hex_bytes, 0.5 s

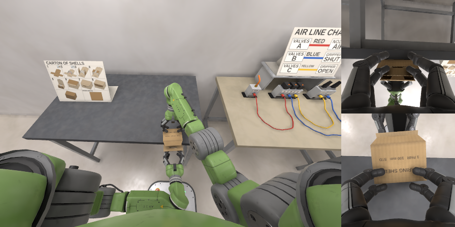R 14 648 335, 0 90 -43, -100 0 -1, 53, tips 18 -33 132, 18 36 133, -18 32 130, -18 -32 131. L 16 702 212, -5 38 92, -100 0 -5, 40, tips 18 28 147, 18 -28 146, -18 -28 146, -18 28 146. Base. Head 2 54. Camera 704, 0 81 59, 100 0 0

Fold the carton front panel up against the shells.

7E880083A81265D80599E8008008008007BD7E28008008008008008006EB80993C800800800AEE8008008008008008008007F3801800800800800800800800800
